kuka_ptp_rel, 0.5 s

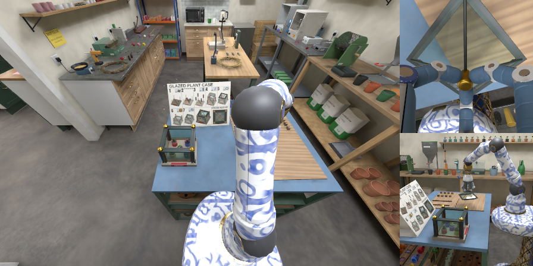R joints -25 26 -60 108 26 61 95, 442 -159 1054, 0 1 -100, -77 -63 0, 12, tips 0 -15 132, 11 6 132, -13 7 131. Torso joints 582. Base. Head 0 49. Camera 18 151 1604, 66 0 -75, 0 -100 0

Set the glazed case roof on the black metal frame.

PTP_REL {A1 -16.05, A2 -8.44, A3 2.82, A4 0.98, A5 -8.73, A6 1.29, A7 3.22}
GRIP(0.0)
SET_index({index_x 0.1, index_y 0.1, index_z 1.1})
SET_middle({middle_x -0.4, middle_y 0.3, middle_z 1.1})
